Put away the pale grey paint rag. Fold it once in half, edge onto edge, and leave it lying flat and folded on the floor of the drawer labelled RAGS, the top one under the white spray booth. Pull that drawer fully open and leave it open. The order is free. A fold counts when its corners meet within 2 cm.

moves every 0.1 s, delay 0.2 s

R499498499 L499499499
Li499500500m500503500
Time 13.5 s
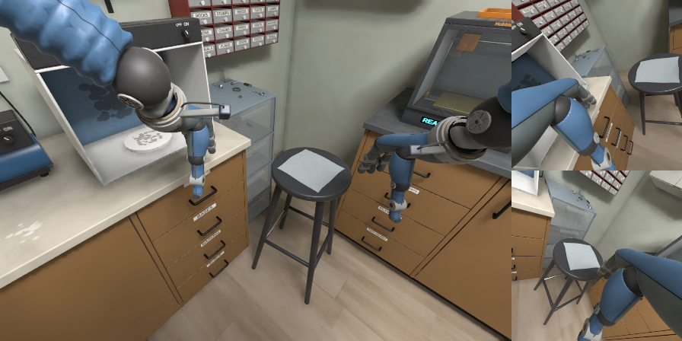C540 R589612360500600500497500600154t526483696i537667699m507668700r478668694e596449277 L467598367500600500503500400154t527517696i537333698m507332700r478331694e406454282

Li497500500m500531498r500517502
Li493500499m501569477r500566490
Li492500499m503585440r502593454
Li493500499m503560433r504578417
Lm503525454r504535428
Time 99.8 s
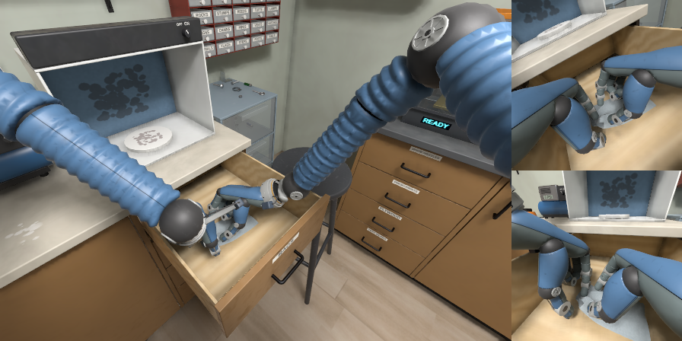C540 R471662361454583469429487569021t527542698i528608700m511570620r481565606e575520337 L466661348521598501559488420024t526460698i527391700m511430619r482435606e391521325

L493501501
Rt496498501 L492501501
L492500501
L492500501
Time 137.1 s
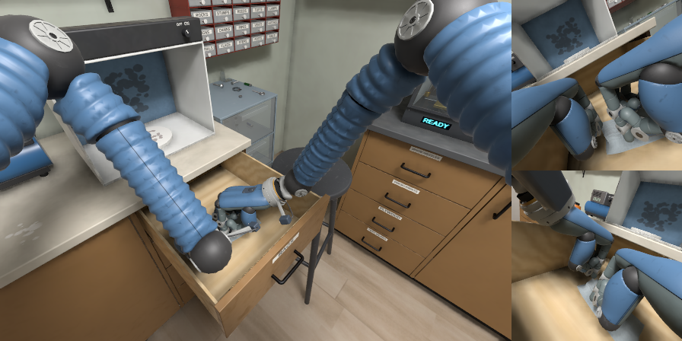C540 R477664358469594485409475532000t537570629i534566694m511570619r482564607e567514335 L456661356490596527563527428000t537431629i532424698m510430620r481436607e424523333

Ri500499500 L499501499
L500501499
Ri500499500
L500501499
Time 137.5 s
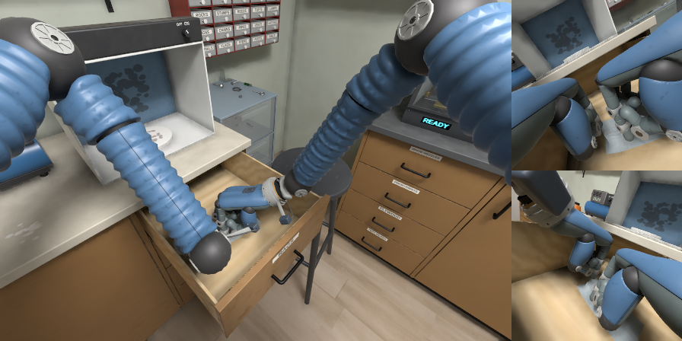C540 R477664358469594485409475532000t537570629i534566693m511570619r482564607e567514335 L456662356490596527563527427000t537431629i532424698m510430620r481436607e424524333

hold
L500500500
L499500501
L498501502
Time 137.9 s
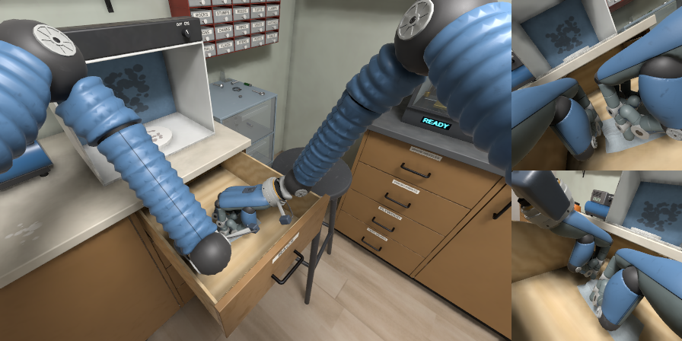C540 R477664358469594485409475532000t537570629i534566694m511570619r482564607e567514335 L456663356490596527563527428000t537431629i532424698m510430620r481436607e424524334

L497500503
L497499504
Ri499500500 L497499505
L498500505i499498501
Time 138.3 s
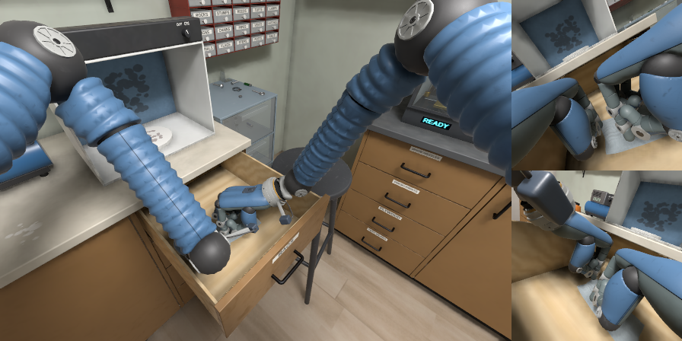C540 R477664358469594485409475532000t537570629i534566694m511570619r482564607e567514335 L455664357490596527563527428000t537431629i532424698m510430620r481436607e423524334

L498500505i499497501
Ri500501500 L499500504i499497501
hold
hold
